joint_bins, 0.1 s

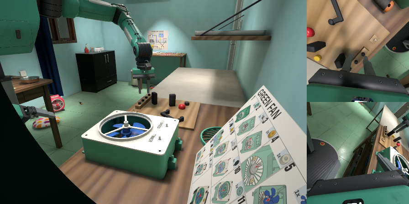R joints -20 6 -17 126 -126 91 -121, 268 -3 863, -13 81 -57, 60 52 61, 110. L joints 68 84 -101 116 72 -62 -17, 398 472 873, 0 0 -100, -80 -60 0, 32. Torso joints 729. Base. Camera 864 -255 1153, -46 81 -37, 87 49 -1

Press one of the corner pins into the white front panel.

128 128 128 128 128 128 128 255 125 136 129 123 132 133 142 75 128 128 128 128
